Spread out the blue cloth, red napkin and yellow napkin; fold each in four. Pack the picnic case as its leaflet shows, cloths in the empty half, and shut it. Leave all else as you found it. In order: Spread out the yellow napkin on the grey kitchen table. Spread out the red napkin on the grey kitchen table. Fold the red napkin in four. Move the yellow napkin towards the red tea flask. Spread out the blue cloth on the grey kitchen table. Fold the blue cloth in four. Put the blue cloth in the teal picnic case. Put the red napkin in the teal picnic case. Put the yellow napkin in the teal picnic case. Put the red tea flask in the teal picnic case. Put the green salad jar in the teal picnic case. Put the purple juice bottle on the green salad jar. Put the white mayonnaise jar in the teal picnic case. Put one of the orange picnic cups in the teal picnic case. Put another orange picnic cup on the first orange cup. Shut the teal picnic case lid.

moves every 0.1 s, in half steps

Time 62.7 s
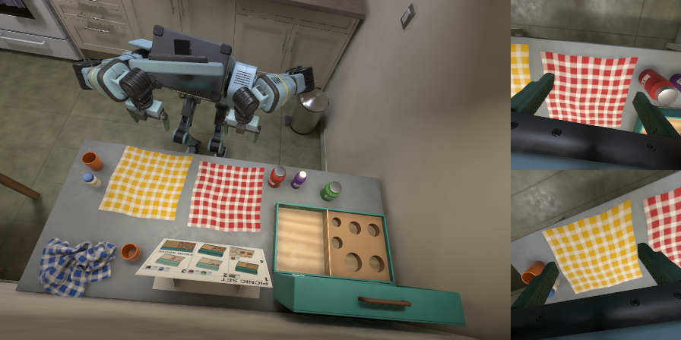C564 R426711391500600499598500480110e368691428 L511716390500600499598500479110e569679438

hold
B501498501
B504492504
B508484509
B513477513
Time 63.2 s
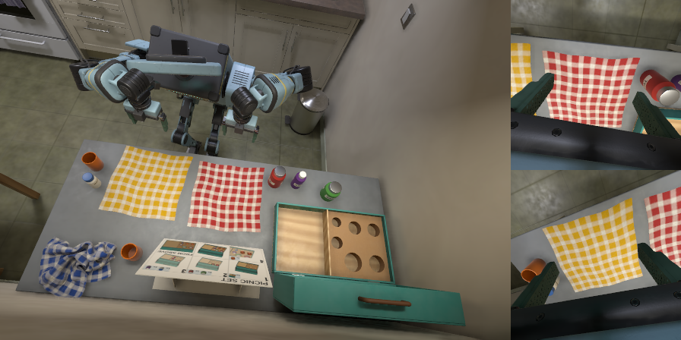C564 R424711390500600499598500482110e366691426 L509716389499600499598500481110e566679439

B516471515
B517468516
B517468517
B516470516
B514474514
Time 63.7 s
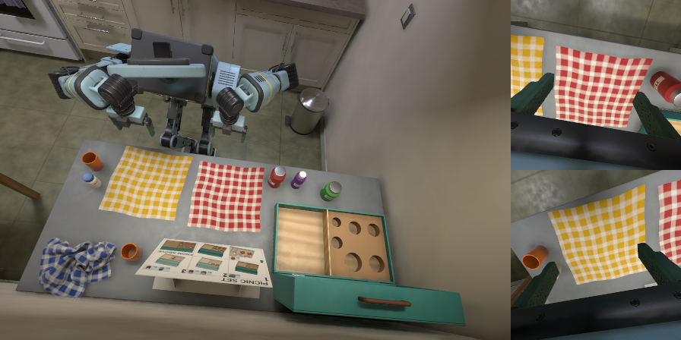C564 R412711382500600499599500487110e353691415 L498716387500600499599500487110e552679440

B510481511
B506488507
hold
hold
hold
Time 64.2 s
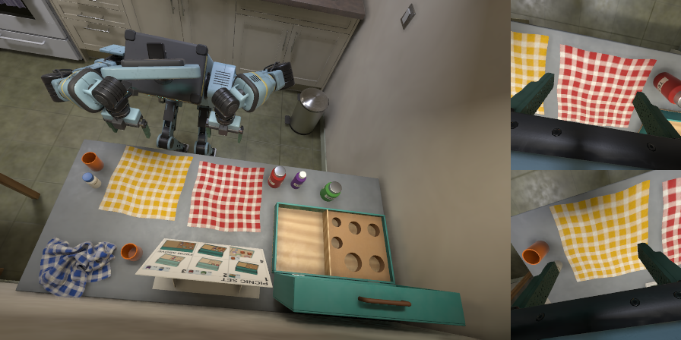C564 R410711380500600499599500489110e349691411 L495716387500600499599500489110e547679440

hold
hold
hold
hold
hold
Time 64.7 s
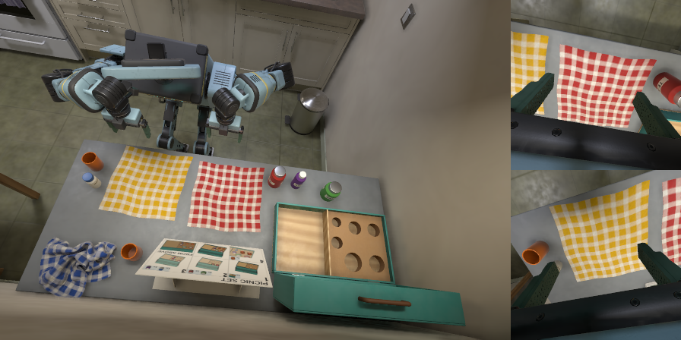C564 R410711380500600499599500489110e349691411 L495716387500600499599500488110e547679440

R498502498500502500500
R495506495500506500497 L500500500500500500497
R491512487500510500500 L500498498
R488518482500514500495 L498496498500500500492
R485524476500522500500 L498496498
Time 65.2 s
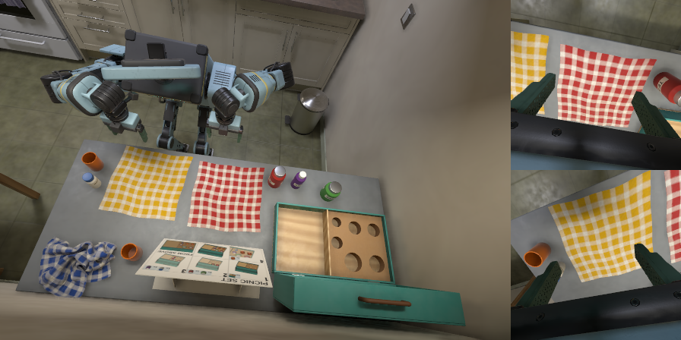C564 R408714377500600500598500480102e347693411 L495715386500600499599500488102e547679440

R482528471500526500495 L497496496500500500491
R479532465500530500500 L497496496
R477536464500532500495 L497494496500500500495
R475536464500532500500 L497494496
R475534466500532500495 L497496496500500500495
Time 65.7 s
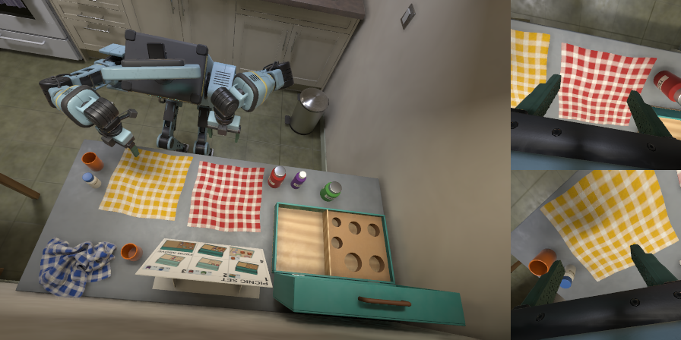C564 R402723368500600500589500453087e344697409 L494714385500600499599500488088e546678439

R475534464500532500500 L498496498
R477536464500532500495 L498494498500500500495
R477536464498532500500 L497494496
R477536464498532500496 L497496496500500500495
R477534466500532500500 L497496496
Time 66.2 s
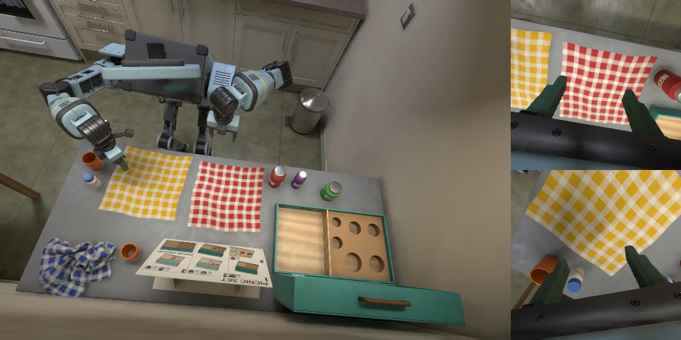C564 R396732358500600499571500429078e342702408 L494713385500600499599500489078e545677439

R477536464500532500495 L497494496500500500495
R477536464500532500500 L497494496
R475536464500532500495 L497494496500500500495
R475536466500532500500 L499496496
R477534466500532500495 L499496496500500500495
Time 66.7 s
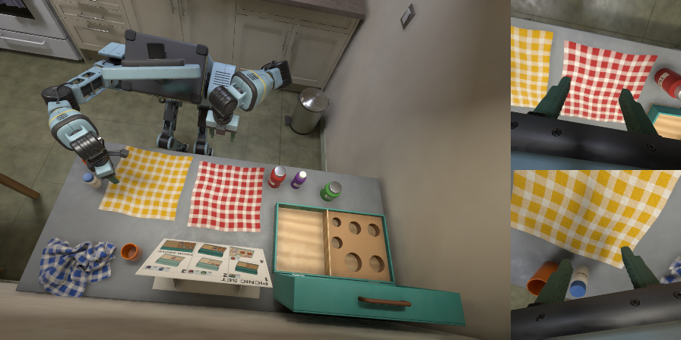C564 R389742349500600500546500411063e341707406 L493711384500600499599500489063e544677438

R477534464498532502500 L498494498
R477536464498532502495 L498494498500500500495
R477536464500532500500e509512494 L497494496
R477536464500532500495 L497496496500500500495
R477534466500532500500 L497496496
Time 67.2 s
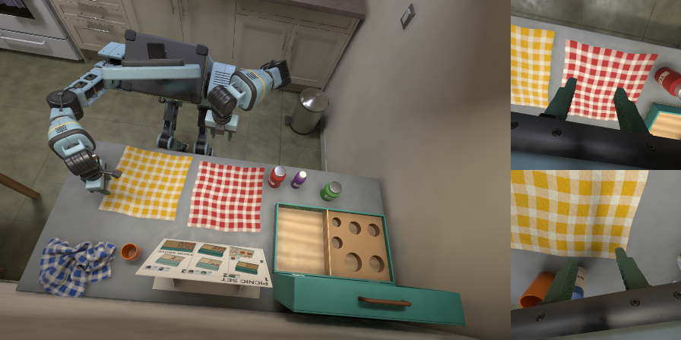C564 R383751339500600500518500402053e344711404 L492710383500600499599500488053e543676438

R477534466500530500495 L497494496500500500496
R477534466498530500500 L497494496
R480532469498528500500 L498496498500500500497
R483524475500522500500 L500496498
R488518480500518500497 L500496498
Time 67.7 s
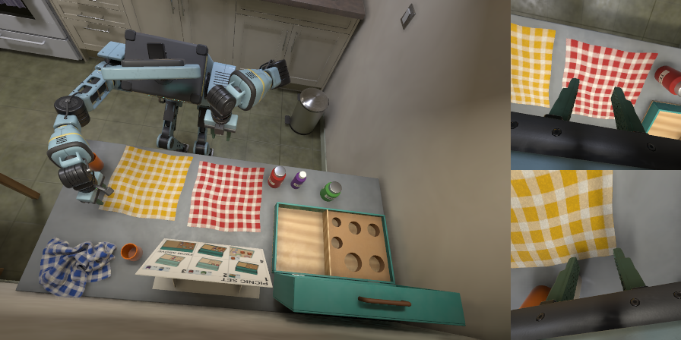C564 R378759331500600500493500400045e348716402 L492708382500600499599500488046e542675437

R491514487500512500500
R494508491498508500500
R497504494
hold
hold
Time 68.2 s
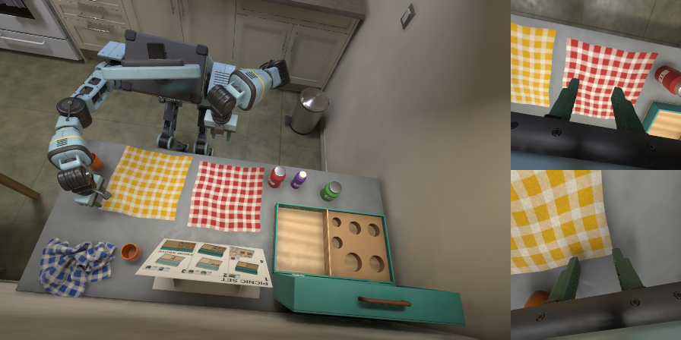C564 R377761329500600500488500401045e350717401 L492708382500600499599500488046e541675437

hold
hold
L502498500
L508498500498496500500
L515496503496494501500
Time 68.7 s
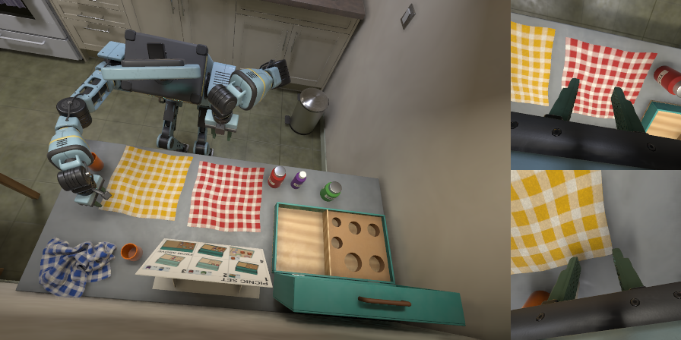C564 R377761329500600500488500401045e350717401 L493708382499600498600500490046e542675438

L521494504496492501500
L527494505494490503500e515504524
L532494506494488503500e520506531
L536492509493486503500e524510532
L543492510493484503500e529514533
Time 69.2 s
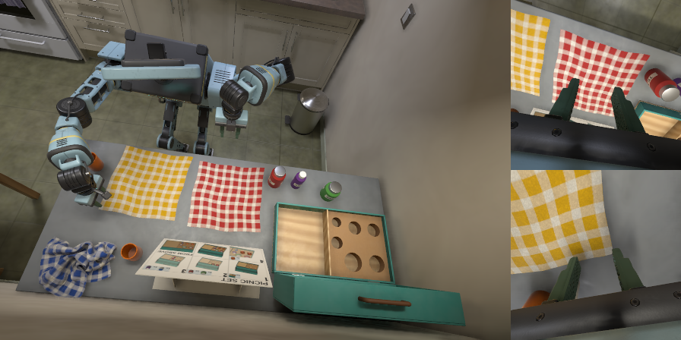C564 R377761329500600500488500401045e350717401 L501706384497600492600503501046e547677444

L545494512491482506500e531520537
L547496513491482508500e532524539
L550500515491482508500e534528540
L550502517492480510500e534532540
L548504517492480512500e536538538
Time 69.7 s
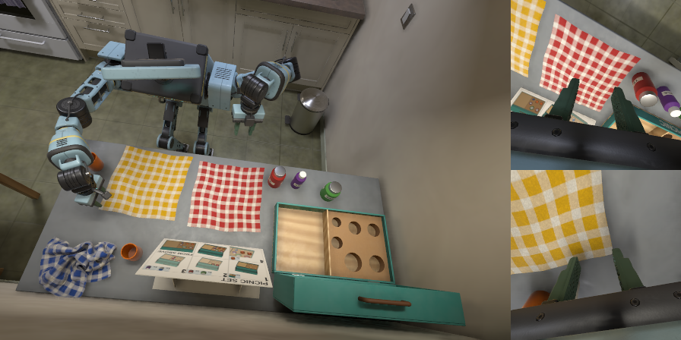C564 R377761329500600500488500401045e350717401 L514706388491598483598512518046e556684454

L546508516492482512500e535544534
L543512514492482512500e535548532
L539516513490482514500e534554528
L533520512491484516500e531558525
L526522507493486516500e530562517
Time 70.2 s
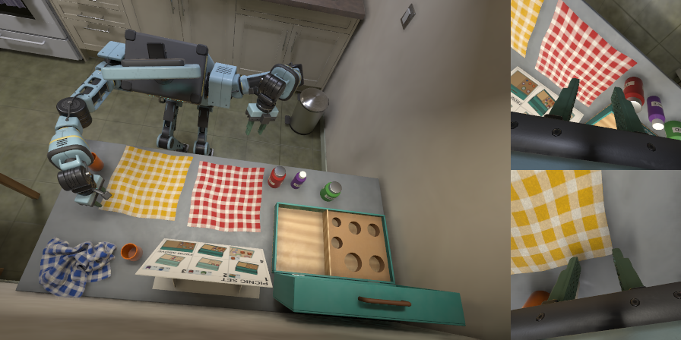C564 R377761329500600500488500401045e350717401 L525710391481594473591527531046e565698463

L517524503493488516500e526564507
L510526500493490516500e523564502
L502526498493494516500e519564494
L493522493493496516500e515560485
L482522489495498515500e512558477
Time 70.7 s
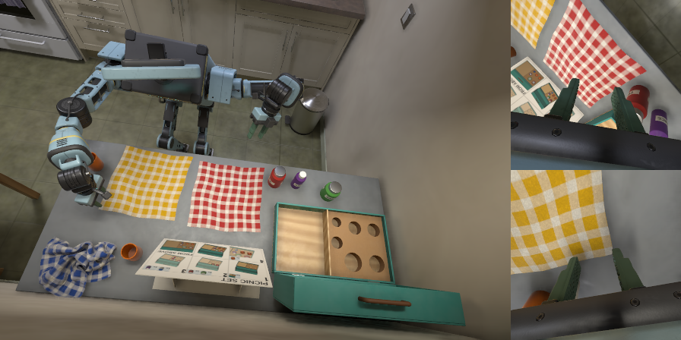C564 R377760329500600500488500401045e350717401 L525716391469589465583543535046e571715462

R500500500 L473518487494500513500
L467514486492502514500e505554460
L461510485492504512500e501550453
L454506482492506510500e496540448
Re500500498 L448502483493506507500e492530447
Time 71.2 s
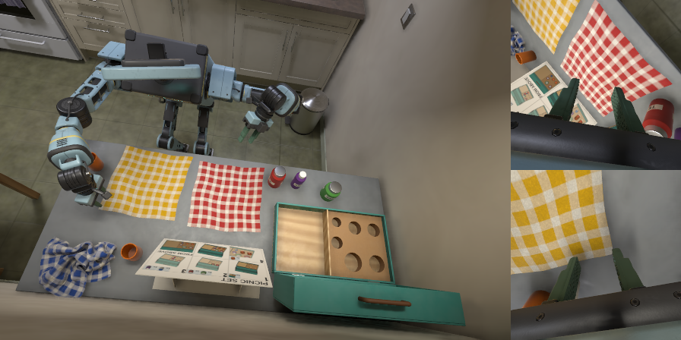C564 R377760329500600500488500401045e350717401 L515719386459582461579554529046e572729451

L444494486491508506500e489524443
Re500500498 L441490489490508502500e485514444
L439490489492508501500e486506446
L437488490492508501500e481500445
L435490490494508501500e477496441
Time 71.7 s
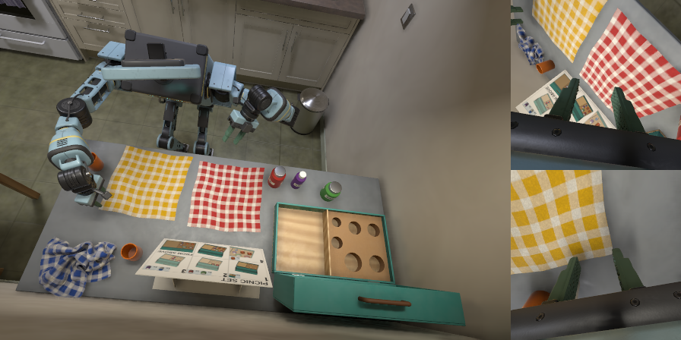C564 R377761329500600500488500401045e350717401 L499717383454578458580557519046e567732436

L432498486498508498500e472492438
L433508482502506498500e473492444
L439516479506502499500e472490450
L445522480508500499500e473492456
L452522481509500496500e476490462
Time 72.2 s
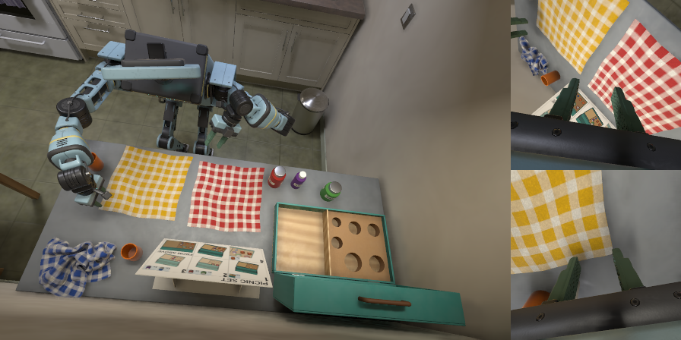C564 R377760329500600500488500401045e350717401 L482720379455581463582554519046e560730421

L457522486507500497500e475490466
L461520487507500497500e476488470
L466518490506500497500e479488475
L472514491503500495500e484494479
L478512494503500495500e484496481
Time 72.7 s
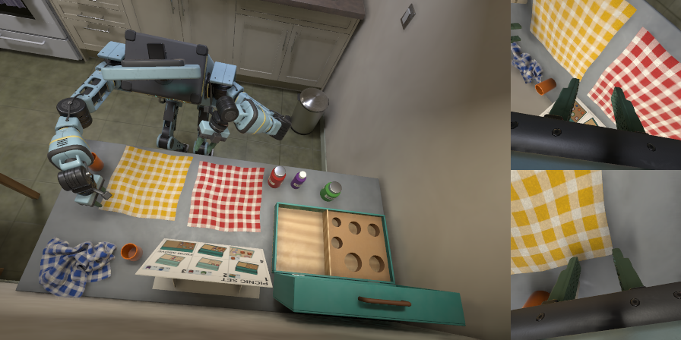C564 R377761329500600500488500401045e350718401 L473725375458585467584550522046e554727413

L483508497e490496488
L487506498e495496495
L494504499
hold
hold
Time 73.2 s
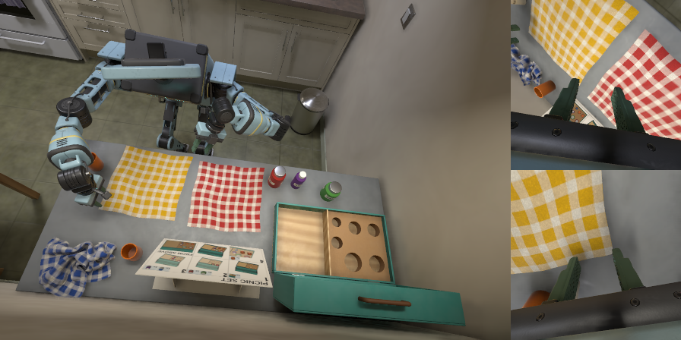C564 R377761329500600500488500401045e350717401 L471726375459585468584549522046e552726412

hold
L497502494502496500500
L494506489504494497500
L488512482506490497500
L485518474507484497500
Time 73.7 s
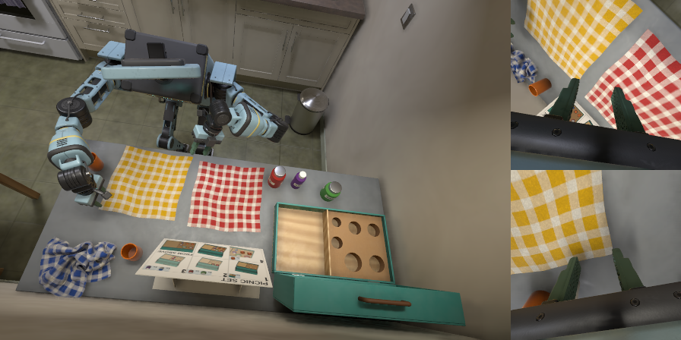C564 R377761329500600500488500401045e350717401 L469728372462587468584547529046e550726409

L481524463509478496500
L476528458513474495500
L475530454513472495500
L473530452513472495500
L475530454513472495500
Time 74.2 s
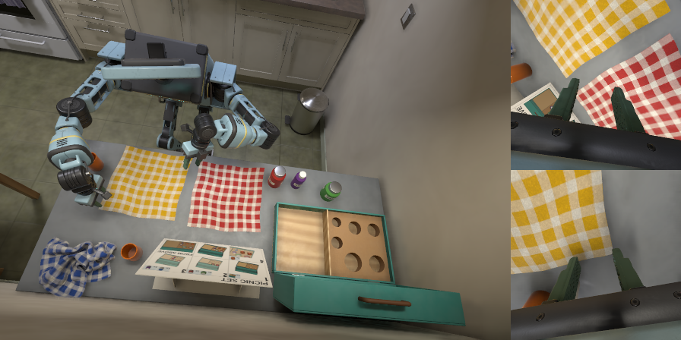C564 R377760329500600500488500401045e350717401 L462736360473592472575538554046e540726400

L475530454513472495500
L475530454511472496500
L473532454511472494500
L473530454513472493500
L473530454513472495500
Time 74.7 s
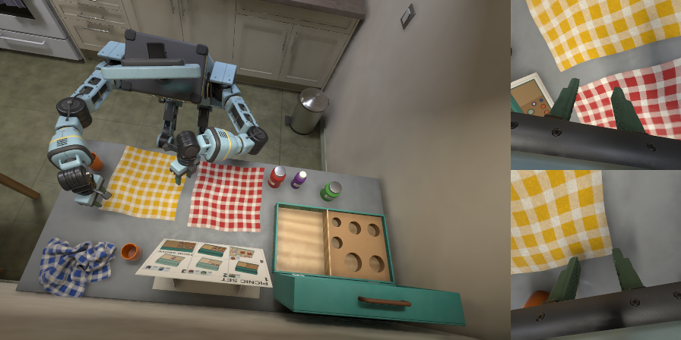C564 R377760329500600500488500401045e350717401 L455744348484596478560527576046e527726392

L473530456513472495500e451494479
L473530456511474496500
L473528454511474496500
L473530454513472495500
L473530454513472493500
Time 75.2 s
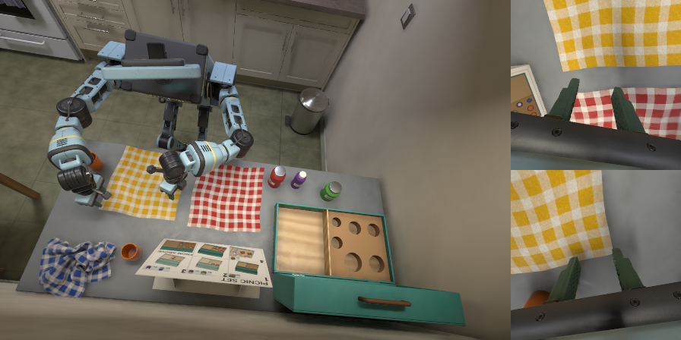C564 R377760329500600500488500401045e350717401 L448752336493599488539514591046e511725386

L473530456511472494500
L473528456511472496500
L473528456511474496500
L476524462509478496500
L482518469507482497500
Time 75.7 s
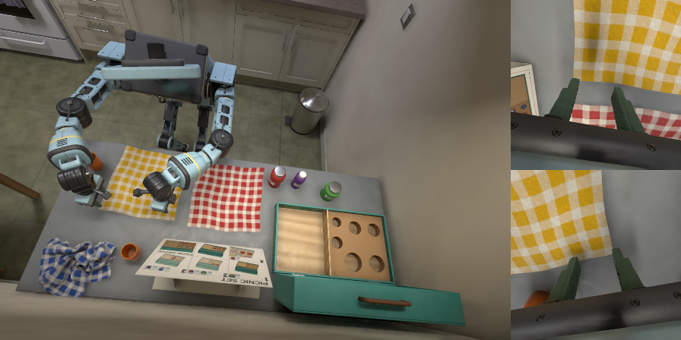C564 R377761329500600500488500401045e350717401 L441759325499600498517502599046e491725384

L488512480506486497500
L492508489504492497500
L497504494500496500500
hold
hold
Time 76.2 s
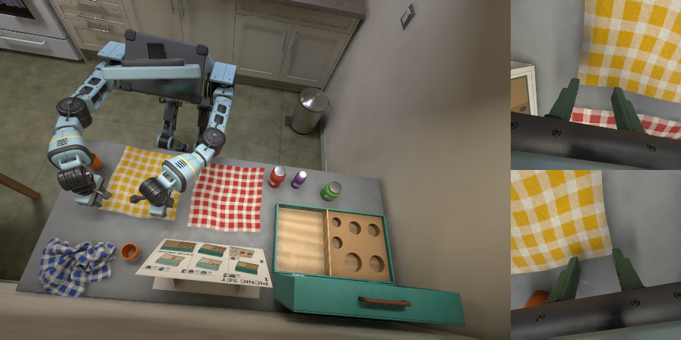C564 R377760329500600500488500401045e350717401 L440760323500600500511500599046e483724384

hold
R500514500 L500512498
R500526500 L500526500
R500540500 L500540500
R500544500 L500544500
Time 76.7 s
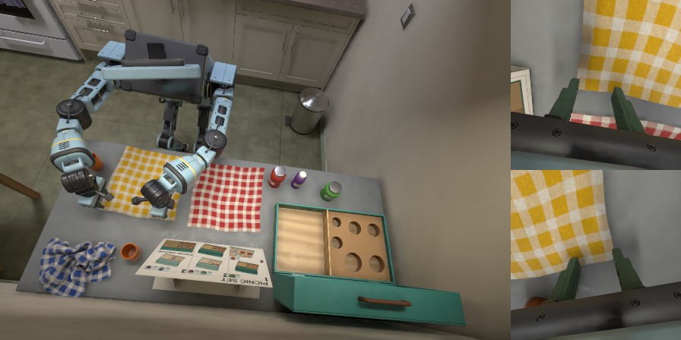C564 R377767329500600500488500401045e348720401 L440767323500600500511500599046e484727384

R498548500 L500548500
R498546500 L500546500
R500540500 L500542500
R502532500 L500532500
R500518500 L500518502
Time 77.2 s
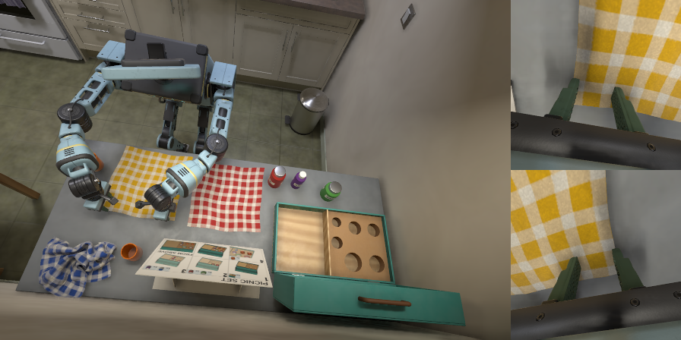C564 R377777329500600500488500401045e346725400 L440777323500600500511500599046e486733383

hold
L500502500502500500497
L500502500502500500496
hold
L500502500500500500503
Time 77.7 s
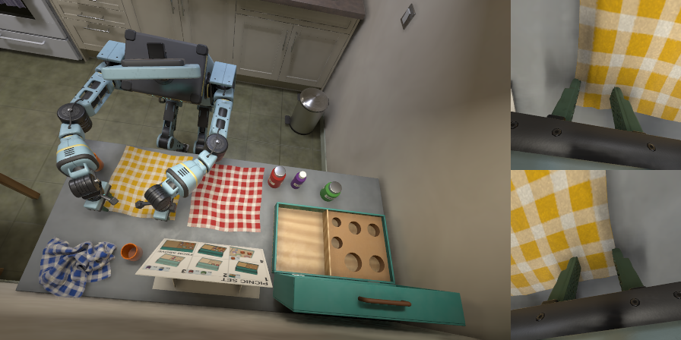C564 R377777329500600500488500401045e346726400 L440777323500600500511500599042e486733383

hold
hold
R500504500 L500506500
R500506500 L500508500
hold
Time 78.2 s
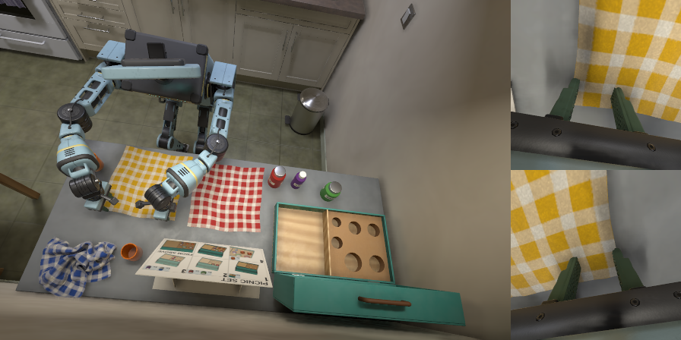C564 R377778330500600500488500401045e346726400 L440777323500600500511500599045e486733383

hold
hold
R500506498
R500508498 L500506500
hold
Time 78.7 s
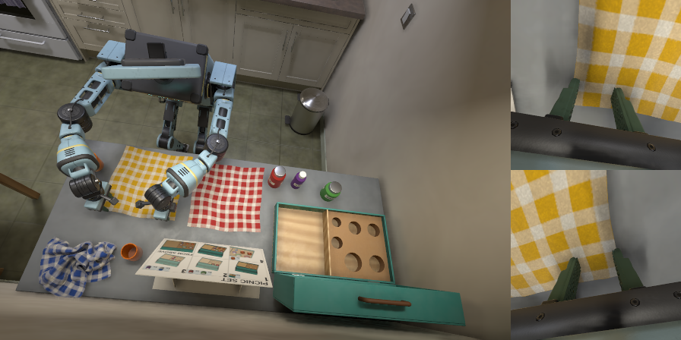C564 R377778330500600499488499401045e346726400 L440777323500600500511500599045e486733383

hold
R500508502502500500494 L501506504502500500494
R501508504502500500490 L501506506502500500490
R501508506500500502490 L501506508502500500490
R501508508500500502491 L501506508502500500492
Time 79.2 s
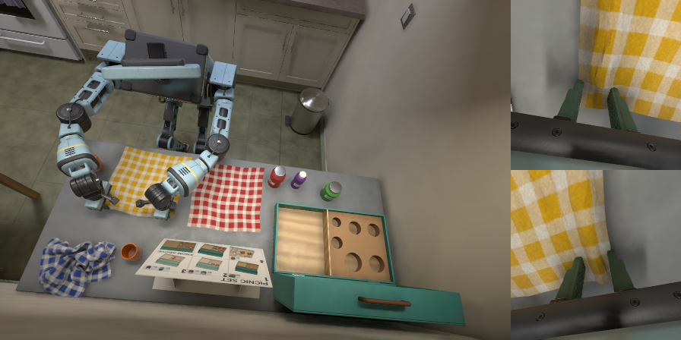C564 R377778330500600499488499401027e345726401 L440777324500600500511500599028e487733383

R500508508502500500500 L501506508
R500508508502500500495 L501506508502500500494
R501508508 L500506508
R501508508502500500493 L501506508502500500493
R500508508 L501506508
